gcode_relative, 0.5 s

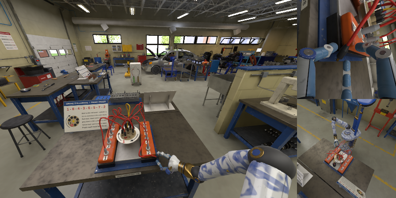R 466 210 72, 35 90 -27, 81 -14 58, 42, tips 0 -29 147, 25 14 147, -25 15 146. Base. Camera 29 174 752, 86 22 -46, 25 -97 0

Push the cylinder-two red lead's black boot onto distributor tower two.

G91 G1 X2.4 Y6.3 Z-2.3 A0.0 B-0.1 C-0.3 S36.7
M100 (thumb) 0.0 6.5 -0.1
M100 (middle) 4.4 -3.0 -0.1
